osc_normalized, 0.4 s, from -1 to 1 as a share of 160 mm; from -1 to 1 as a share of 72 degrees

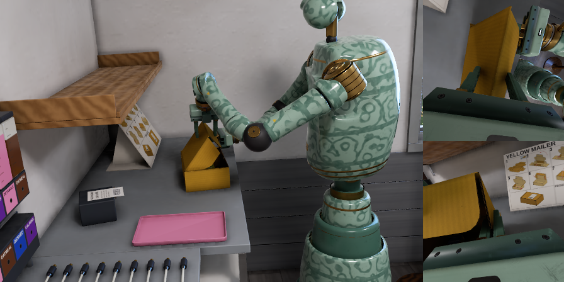R 564 -83 123, 97 24 -4, 24 -97 1, 3. L 526 33 185, 8 -34 -94, -98 -21 0, 56. Base. Camera 330 1628 648, 11 -95 -29, -99 -9 -6

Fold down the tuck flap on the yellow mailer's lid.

[0.000, 0.000, 0.000, 0.000, 0.000, 0.000, 0.91, 0.025, 0.006, -0.052, 0.002, 0.006, -0.003, 0.36, 0.000, 0.000, 0.000]
